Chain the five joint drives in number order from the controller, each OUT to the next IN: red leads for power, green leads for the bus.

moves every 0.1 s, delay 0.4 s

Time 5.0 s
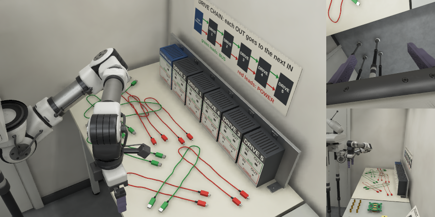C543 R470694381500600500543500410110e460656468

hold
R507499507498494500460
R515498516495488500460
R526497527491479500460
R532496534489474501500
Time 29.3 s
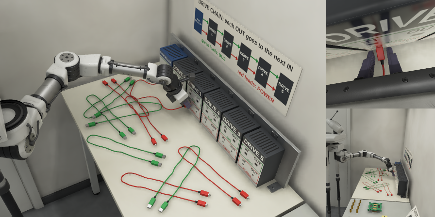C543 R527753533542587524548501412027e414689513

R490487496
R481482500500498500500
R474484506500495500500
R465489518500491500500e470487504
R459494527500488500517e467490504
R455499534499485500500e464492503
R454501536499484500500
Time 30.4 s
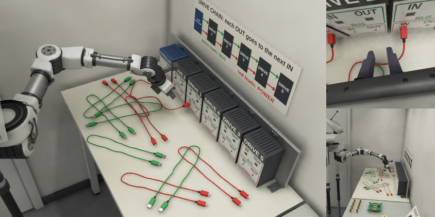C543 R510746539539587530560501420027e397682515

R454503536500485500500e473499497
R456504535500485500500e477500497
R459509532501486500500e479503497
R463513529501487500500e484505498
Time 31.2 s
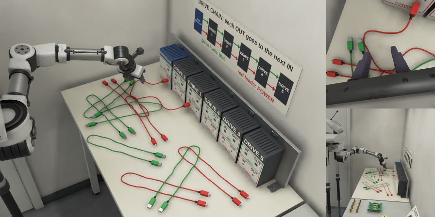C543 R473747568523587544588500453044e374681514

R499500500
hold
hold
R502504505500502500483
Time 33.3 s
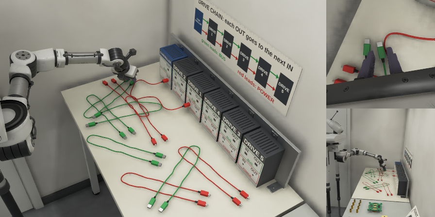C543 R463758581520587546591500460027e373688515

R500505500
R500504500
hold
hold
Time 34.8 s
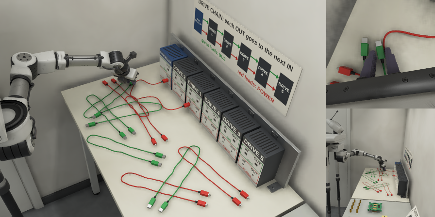C543 R463761581520587546591500459021e373691515

R500500500500500500497
hold
hold
hold
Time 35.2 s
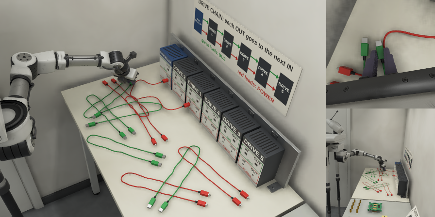C543 R463761581520587546591500459015e373691515

R500493500500500500493e501492500
R501484499500501500493
R506472497500504500493
R512466494500508500500
R521462490500514500500
R529464485500520500500e506486499
R537468481500526500500e510491500
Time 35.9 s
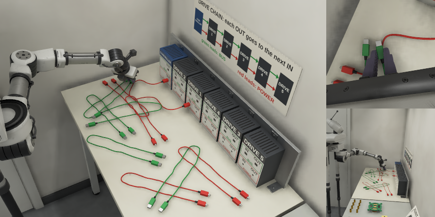C543 R464757581521587545591500458014e373688515

R541473480500528500500e517497502
R543479481500528499500e521502503
R540486486501524499500e523506503
R535496494501517500500e527509503
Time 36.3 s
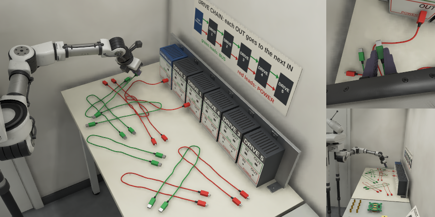C543 R473743576530587540580500439014e374683514

R530503501500510500500e528510502
R523508505
R516507506
R508504504
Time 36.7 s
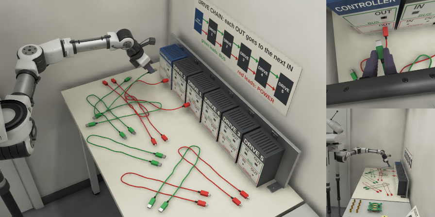C543 R488736570542587528555500417014e382683515

hold
R500500501
hold
hold
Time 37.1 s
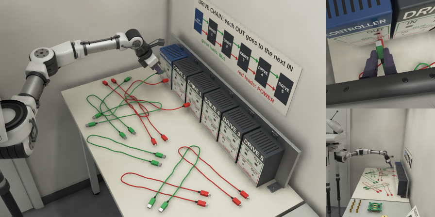C543 R498738572544587524548500412014e392686516

hold
hold
R503499501501501500500
R506498502
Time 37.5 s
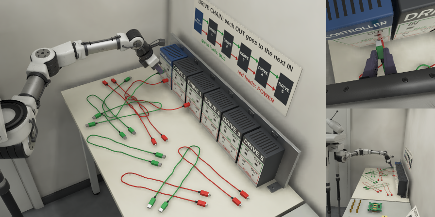C543 R498738572544587524548500412014e393687516

R508499503
R508500504
R508500504
R507500504
R508500504
R509501504
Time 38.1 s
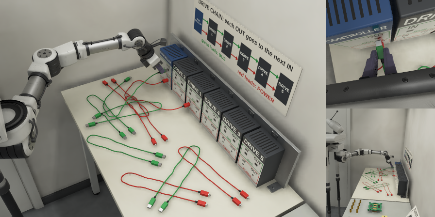C543 R500738573544586524547501412014e395687516

R509501504
R511501505
hold
hold
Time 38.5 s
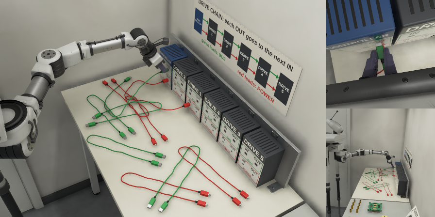C543 R502738574544587524547501412014e399688516

hold
R503501501
R499500499
hold
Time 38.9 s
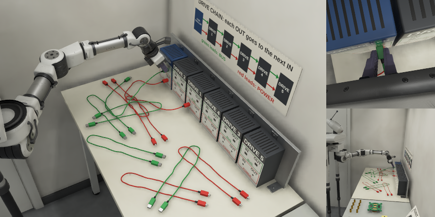C543 R504737575543587523547500412014e402688515

R499500499
hold
hold
R500500499
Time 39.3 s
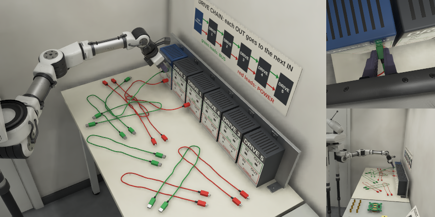C543 R504738575543587524547501412014e400688516

R501500500500500500513
Re502497500
hold
hold
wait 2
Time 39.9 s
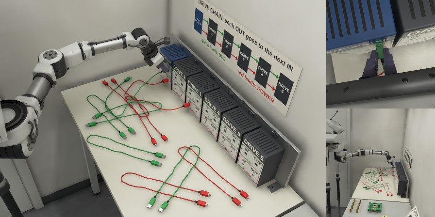C543 R504738575544586524547501412014e400688516

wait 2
R496494498
R491488496
R484484496500495500500
R477487496500489500500
R470495499499480500500e475481499
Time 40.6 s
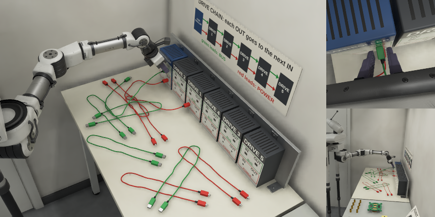C543 R504738575544586524547501412027e400687516

R464504503499472500517
R460510506499466500500
R459514506499464500500
R458514507499462500500e490487497
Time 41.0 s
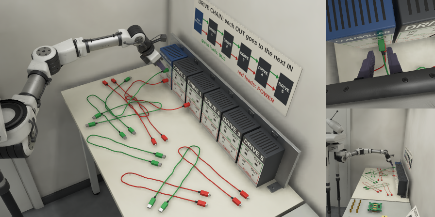C543 R498733573542586528553501415027e393684516

R458515507499462500500e494488497
R458514507499462500500e498491498
R458515507499461500500
R458515507499461500500
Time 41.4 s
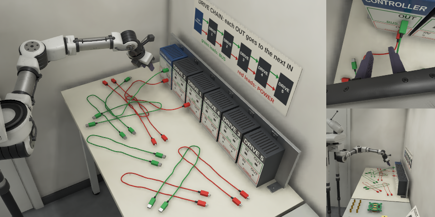C543 R485735575530586541580501440034e384677515

R459516507499462500500
R461518507500465500500e505507502
R465520506500468500500e506508502
R473520504500475500500e505509502
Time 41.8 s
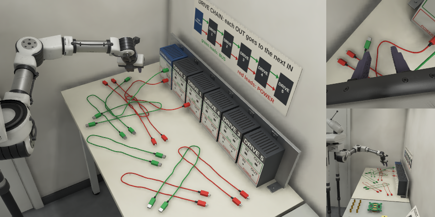C543 R468740577505587550599500489044e383674514

R481518503499483500500
R490511502500491500500
hold
hold
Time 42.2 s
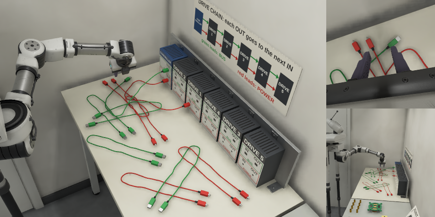C543 R450748580478586545590500544044e384677515

hold
R498503503500499500483
R495507505500498500500
R493512508500497500500
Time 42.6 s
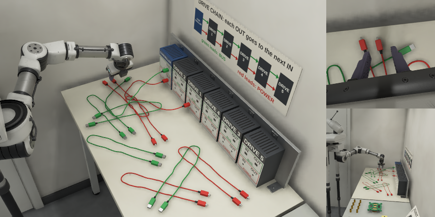C543 R445753581471587541581500558044e385680515

R492514509500497500500
R493514508500497500500
R495513505
R498510503
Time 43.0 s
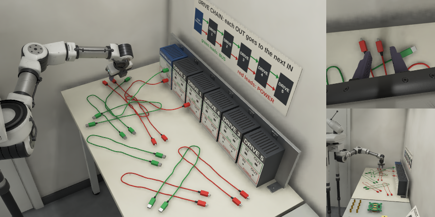C543 R443755582470587540581500559033e385681515

R499508502
hold
hold
hold
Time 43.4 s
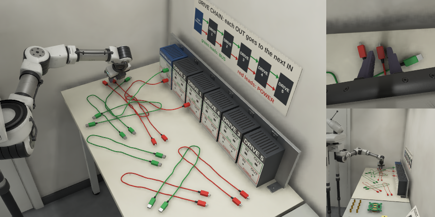C543 R441759584469587539578500562027e385685516

R500500500500500500473
hold
hold
hold
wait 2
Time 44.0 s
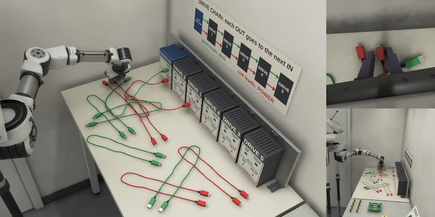C543 R441762585469587539579500562027e385686516

R500498500
R500492500e500492499
R501483499500501500500
R506471496500505500500
R512463493500511500500
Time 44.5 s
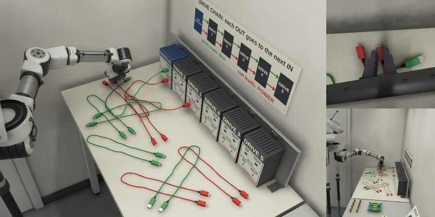C543 R441762585469587539579500562014e385686516

R521462488500518500500e493476496
R530467483500525501500e493477495
R539476478500532500500e493483496
R543484476500537500500e492490497
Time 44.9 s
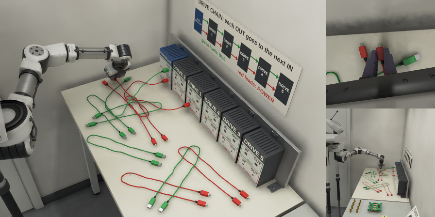C543 R441757585470587540579500561014e385682515

R545489475500539500500e493495498
R546490474500540500500e496498499
R547491474500540500500e497502500
R546491474500540500500e500504501
